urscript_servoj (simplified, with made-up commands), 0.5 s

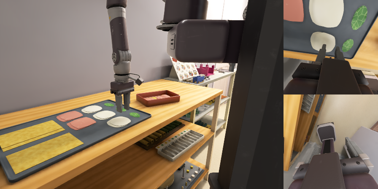R joints -11 19 27 126 0 9 10, 321 -139 1098, 0 0 -100, 0 -100 0, 94. L joints 45 54 32 104 -3 -9 10, 260 383 922, 0 -1 -100, 78 -63 1, 32. Torso joints 924. Base. Camera -437 267 1195, 96 5 -29, 5 -100 2
right: servoj([-0.1867, 0.3254, 0.4695, 2.1905, 0.0075, 0.1571, 0.1793])
right: rq_move(0)
left: servoj([0.7774, 0.9344, 0.5605, 1.8099, -0.0600, -0.1579, 0.1695])
left: rq_move(169)
set_torso([0.924])
set_base([0.000, 0.000, 0.0000])

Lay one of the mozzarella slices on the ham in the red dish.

right: servoj([-0.1847, 0.3269, 0.4694, 2.1889, 0.0043, 0.1574, 0.1805])
left: servoj([0.9383, 1.0461, 0.5852, 1.7227, -0.0021, -0.2081, -0.0457])
set_base([0.000, 0.000, -0.0002])
